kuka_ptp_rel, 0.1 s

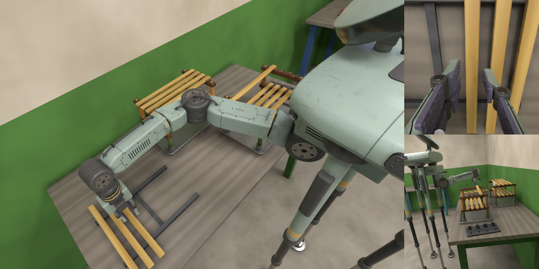R joints -26 98 -93 76 99 -89 -86, 498 546 836, 0 0 -100, -13 99 0, 30. Torso joints 615. Base. Camera 40 485 1552, 58 -37 -73, -61 -78 -10

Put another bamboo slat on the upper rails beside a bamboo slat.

PTP_REL {A1 0.09, A2 -0.78, A3 -0.30, A4 0.25, A5 -0.71, A6 0.53, A7 0.15}
